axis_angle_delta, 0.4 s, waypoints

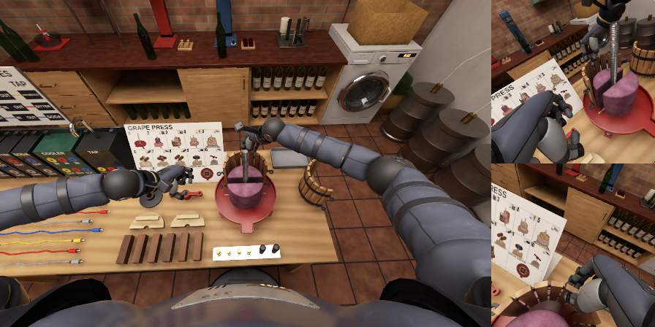R 596 5 234, -18 31 -93, 98 14 -15, 5, tips 15 35 125, 21 54 126, 4 55 125, -13 51 122, -27 51 109. L 414 190 267, -7 -30 -95, -97 24 0, 14, tips 17 -26 107, 17 -67 108, 6 -44 74, -10 -40 66, -21 -39 60. Base. Head 0 55. Camera 123 0 830, 57 0 -82, 0 -100 0

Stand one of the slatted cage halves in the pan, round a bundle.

right position: -1.3 -0.2 -1.0; rotation: -0.01 -0.44 -0.90 1.1; gripper: 0.0; thumb: 0.3 2.7 -1.2; index: -0.1 -1.6 -0.6; middle: 0.0 -0.3 -0.1; ring: 0.1 -0.5 -0.2; little: 0.0 0.0 0.0
left position: 0.0 0.0 0.0; gripper: 1.4; thumb: 0.0 0.0 0.0; index: 0.0 0.0 0.0; middle: -0.1 0.0 0.0; ring: 0.0 0.0 0.0; little: 0.0 0.0 0.0
base: 0.0 0.0 0.0
